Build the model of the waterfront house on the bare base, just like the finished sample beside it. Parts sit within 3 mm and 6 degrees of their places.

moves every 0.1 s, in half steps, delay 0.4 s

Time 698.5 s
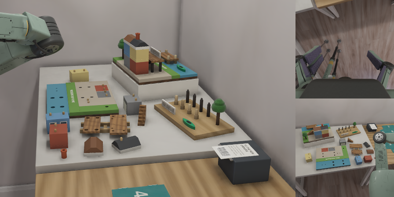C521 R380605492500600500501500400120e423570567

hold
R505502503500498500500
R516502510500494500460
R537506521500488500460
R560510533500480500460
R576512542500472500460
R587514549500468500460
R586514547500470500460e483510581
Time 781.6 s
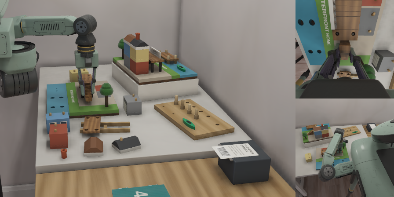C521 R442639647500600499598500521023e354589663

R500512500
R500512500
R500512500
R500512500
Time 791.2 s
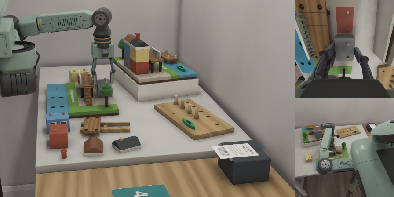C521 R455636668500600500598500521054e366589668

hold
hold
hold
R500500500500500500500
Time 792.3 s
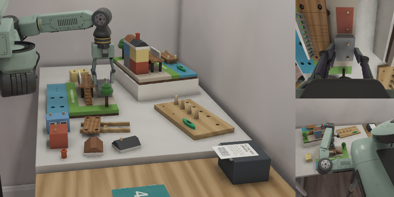C521 R455636668500600500598500521054e366589668

R500484500
R505472496
R515466490
R534470478500500500471
R561482460
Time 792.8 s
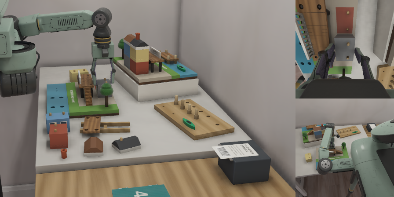C521 R455636668500600500598500521057e366588668

R582494448500502500500
R592502441
R595502439
R595502439
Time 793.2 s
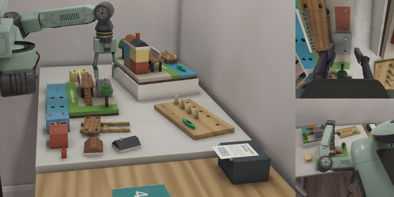C521 R461629665500600500598500521051e374584669

R598502436
R597504437502502499500
R597502437
R595502439
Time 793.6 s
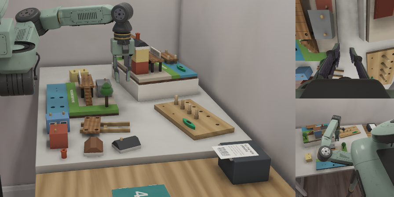C521 R480629653500600500598500520028e396581671

R595502439
R597502437
R595502439
R595502439
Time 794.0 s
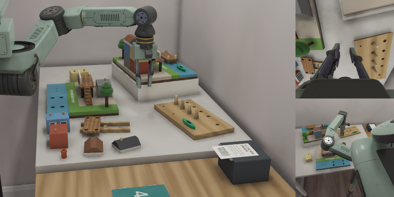C521 R501630640499600500598501519028e419579667

R597502437499502498500
R595504442
R583510449
R561522463
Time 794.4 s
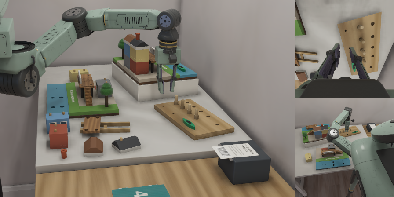C521 R521630627499600500598501519028e440579657

R537530479
R515532493
R504526499
R500516503
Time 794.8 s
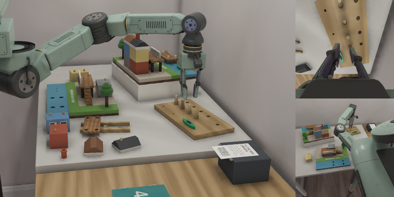C521 R540631615499600499598501518028e457582645

hold
hold
hold
hold
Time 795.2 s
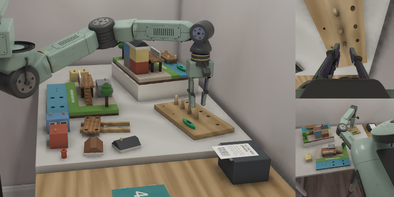C521 R543637614500600500598500518028e459585644

R500506500
R500514500500502500500
R500526503
R500532503
R500530500
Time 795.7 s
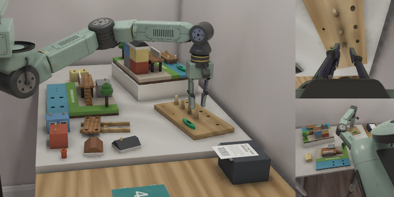C521 R543638614500600500598500518028e458585644

R500522500
R500510500
R500502500
hold
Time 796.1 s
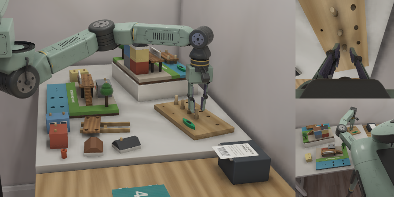C521 R543643614500600500598500517028e458588645

R500500500500500500479
hold
hold
hold
hold
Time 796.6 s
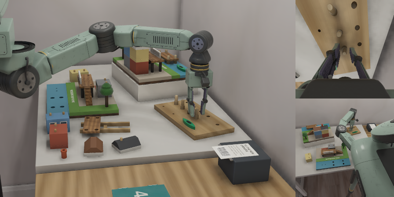C521 R543645614500600500598500517028e458588646

hold
hold
R500498500500500500497
R500492500
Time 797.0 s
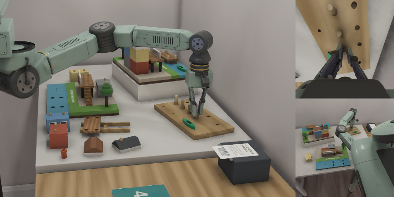C521 R543645614500600500598500517010e458588646

R500482500
R500466500
R500446500
R502444499
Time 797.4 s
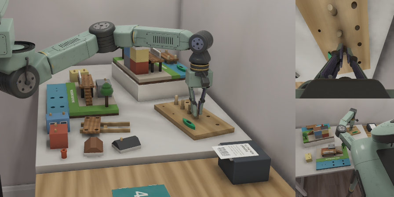C521 R543645614500600500598500517009e458588645

R500456500
R500474500
hold
R500498500
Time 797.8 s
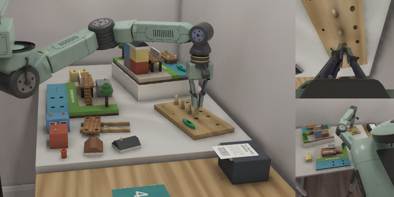C521 R543635614500600500598500517009e458584644

hold
hold
B496500500
B483500500
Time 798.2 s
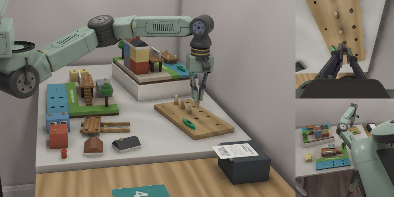C521 R543632614500600500598500517009e458582643

B467500500
B454500501
B451500501
B455500500
B467500500
B485500500
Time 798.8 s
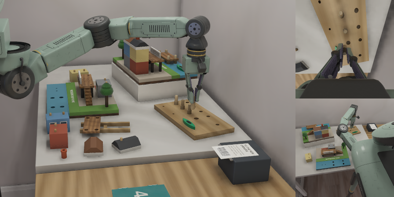C521 R534632612500600500598500517009e447582641

hold
hold
hold
hold
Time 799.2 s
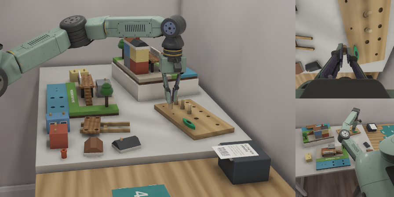C521 R517631609500600500598500518009e432582638

hold
hold
R489498502
R470498505
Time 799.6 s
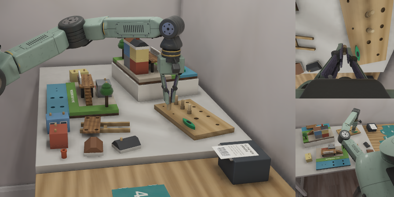C521 R518632609500600500598500518009e433582638

R445496510
R422494514
R404492517
R395492519498498501500
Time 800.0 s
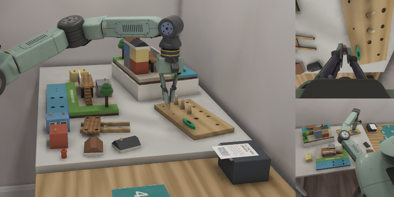C521 R515632609500600500598500518009e431582640

R392492522
R391492523
R390492526
R393492529
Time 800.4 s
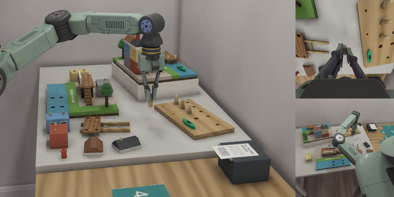C521 R496630612501600500598499518009e415579652

R394492536500498503500
R398492544
R400492550
R405492556
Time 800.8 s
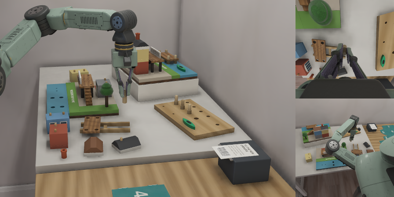C521 R473629617501600500598499518009e394577661

R408492561
R410492567500498503500
R414492572
R417492575e399516487
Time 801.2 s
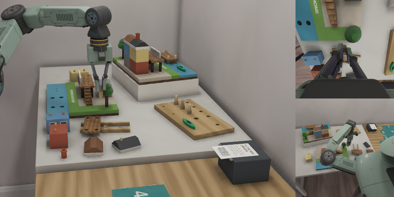C521 R452627627501600500598499519009e371579665

R419492578e396492471
R421496577e402492466
R425510573e413508470
R433528566501498502500e424502468
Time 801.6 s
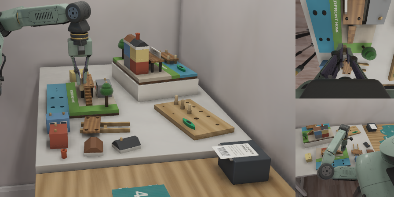C521 R434625642501600500598500520009e348583664

R454550548e444504475
R473562526e467520489
R491554511e487524500
R495538504500500500500
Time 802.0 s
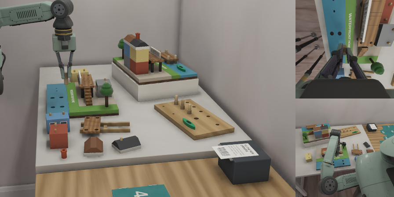C521 R418627656500600500598500521009e329583656

R500518500
hold
R502500499
hold
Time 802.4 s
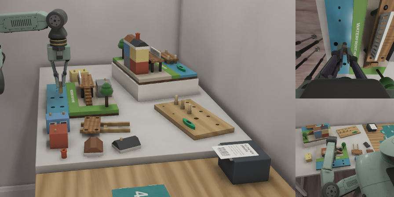C521 R414638660500600500598500521009e324587655

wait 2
R501504502
R500508503
R500510503
R500510500
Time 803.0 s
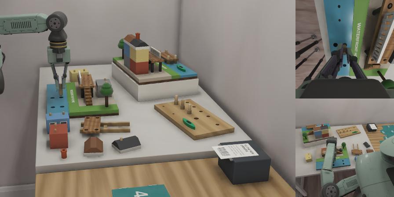C521 R414639660500600500598500521009e324588655

R500512500
R500512500
R500512500
R500512500
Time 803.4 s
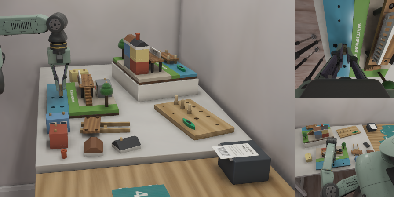C521 R414641660500600500598500521009e324589655

R500512500
R500510500
hold
hold
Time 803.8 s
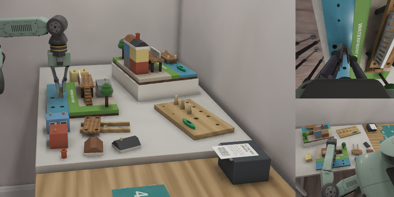C521 R414643660500600500598500521009e324590656

R500500500
hold
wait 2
R500500500500500500513
hold
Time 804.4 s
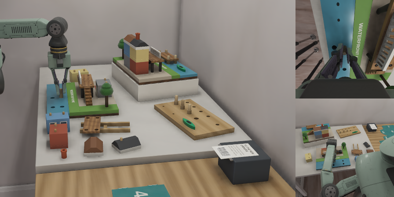C521 R414644660500600500598500521009e324590656

hold
hold
hold
hold
R500498500
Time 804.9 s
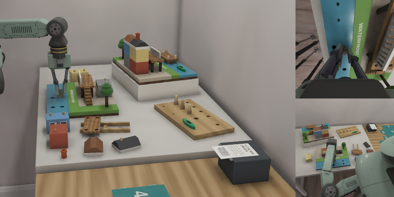C521 R414644660500600500598500521022e324590656

R500488500
R501472502
R503446500
R506426498500500500506
R520426493
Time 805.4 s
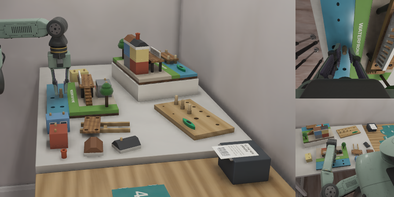C521 R414643660500600500598500521022e324590656

R544444486
R574464478
R596480473
R604486468500502500500
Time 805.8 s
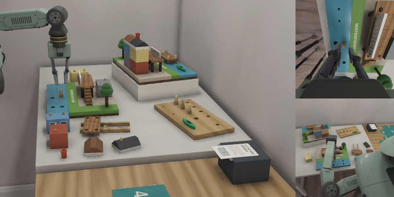C521 R416630660500600500598500521027e327583655

R607488468
R604488468
R609488467
R609490467e608480496
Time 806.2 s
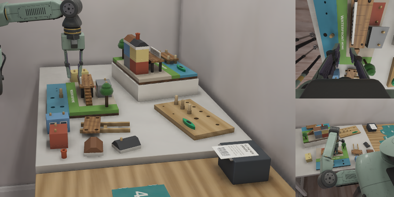C521 R435624655500600500598501521028e346577661

R609494467e608484491
R610498468500502497500e607492486
R609502470
R607504468
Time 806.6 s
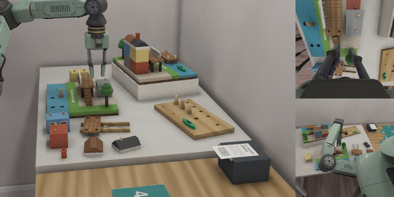C521 R457622648499600500598501520028e369573662

R607506468
R607510468
R610516468502502499500
R609520470
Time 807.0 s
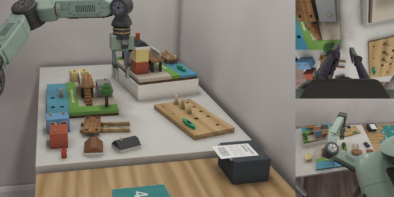C521 R481622641499600499598501520028e393572659

R606520469
R607520468
R609522470
R606522472
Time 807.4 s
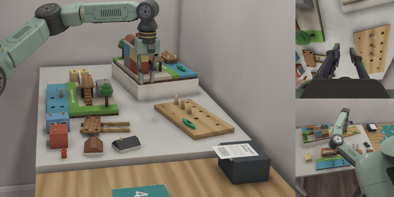C521 R503624635499600500598501519028e416575650

R597524474
R577532479
R550538488502502499500
R526540496
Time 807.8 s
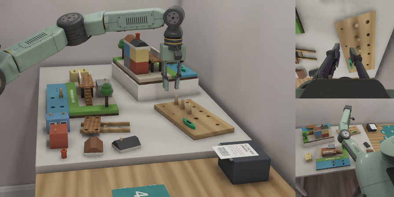C521 R526628628499600499598501519028e437582633

R510534502
R503520503
hold
hold
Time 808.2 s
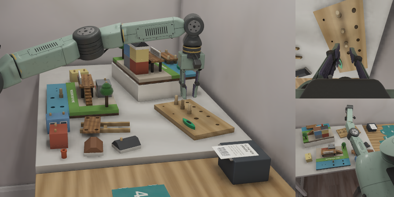C521 R538635625499600499598501518028e449588616

hold
hold
R501508502
R501516502
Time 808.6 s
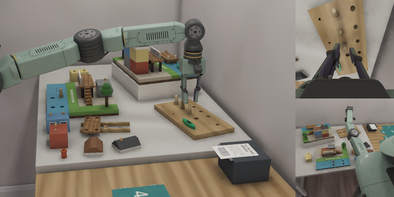C521 R538638625500600500598500518028e449589617

R501528502
R500534500
R500530500
R501518502
R500508500
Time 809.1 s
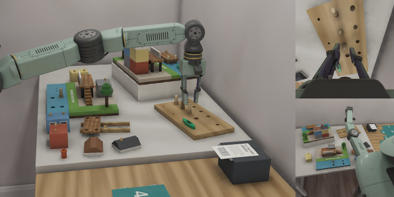C521 R538640625500600500598500518028e449591618

R500504500
hold
R500500500500500500479
hold
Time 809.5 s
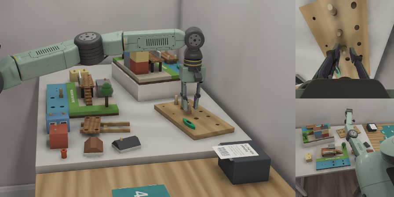C521 R538645625500600500598500518028e449593620

hold
hold
hold
hold
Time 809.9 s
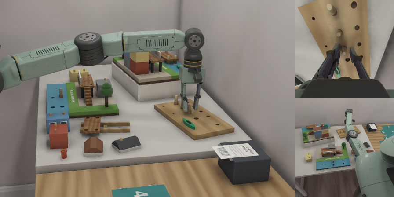C521 R538645625500600500598500518026e449593620

R500498500
R500488500500500500497
R497476500
R489460502
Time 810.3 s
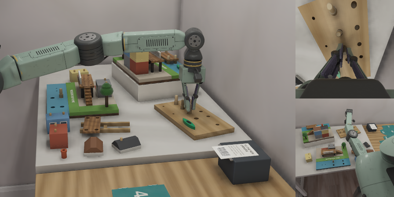C521 R538645625500600500598500518009e449593620

R475452508
R448452516
R422456523
R406460526500498500500
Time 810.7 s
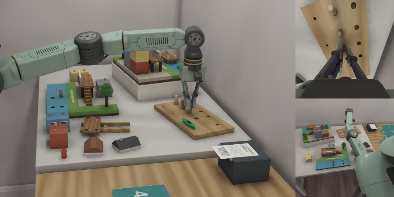C521 R538642625500600500598500518009e448590620

R400460525
R400460525
R399460527
R402460527
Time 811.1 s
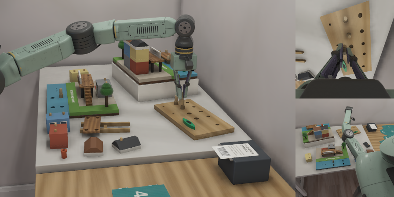C521 R525632629500600501598500518009e433582638

R402462527
R400466525e407470536
R397470528498498501500e403472531
R397478528e405498534
